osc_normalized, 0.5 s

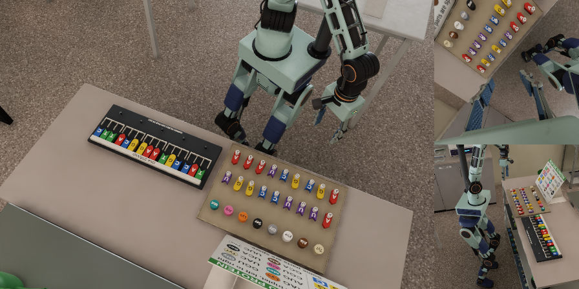R 199 363 269, 0 0 -100, -22 -98 0, 69. Base. Camera 857 513 1188, -36 -33 -87, -71 71 2

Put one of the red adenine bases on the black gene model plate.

[0.366, -0.509, -0.375, -0.010, 0.001, -0.514, 0.61, 0.000, 0.000, 0.000]
